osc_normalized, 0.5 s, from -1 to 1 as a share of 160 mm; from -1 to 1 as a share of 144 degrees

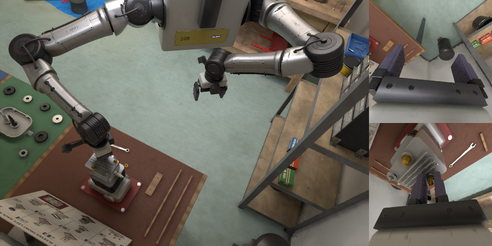R 408 -416 247, 0 1 -100, -95 -31 0, 17. L 250 11 319, 0 0 -100, 0 100 0, 94. Base. Camera 877 -327 1164, -50 21 -84, 22 97 12

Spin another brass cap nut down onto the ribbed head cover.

[0.000, 0.000, 0.000, -0.002, 0.000, 0.386, 0.81, 0.000, 0.000, 0.000, 0.000, 0.000, 0.000, -1.00, 0.000, 0.000, 0.000]
